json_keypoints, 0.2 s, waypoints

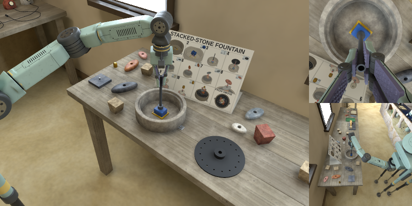R 748 -349 199, 0 0 -100, -63 78 0, 9. Base. Camera 123 -851 785, 57 49 -66, 65 -76 0
{"arm": {"points": [748.2, -348.6, 318.9, 757.4, -360.1, 199.0, 739.4, -337.9, 198.9]}, "base": [0.0, 0.0, 0.000]}

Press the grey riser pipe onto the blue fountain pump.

{"arm": {"points": [748.2, -350.1, 316.9, 750.4, -360.0, 196.9, 746.1, -340.0, 196.9]}, "base": [-0.1, 0.1, 0.000]}
